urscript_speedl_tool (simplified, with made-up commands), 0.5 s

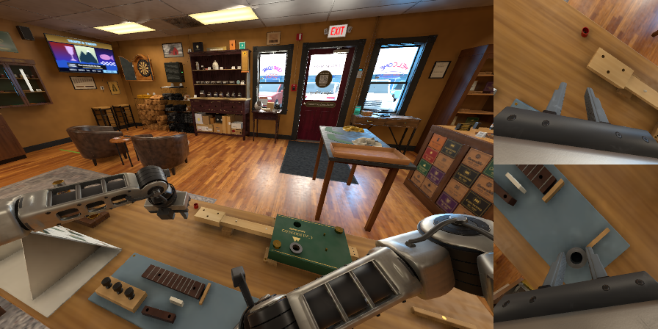R -14 487 158, -25 93 28, 75 1 66, 37. L -231 403 427, -1 91 42, 100 0 3, 35. Base. Camera 516, 0 44 90, 100 0 0

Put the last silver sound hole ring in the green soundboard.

right: speedl(in_tool([0.038, 0.012, -0.085, -0.02, -0.01, 0.01]), a=5)
right: rq_move(193)
left: speedl(in_tool([0.000, 0.000, 0.000, 0.00, 0.00, 0.00]), a=5)
left: rq_move(175)
set_base([0.000, 0.000, 0.000])
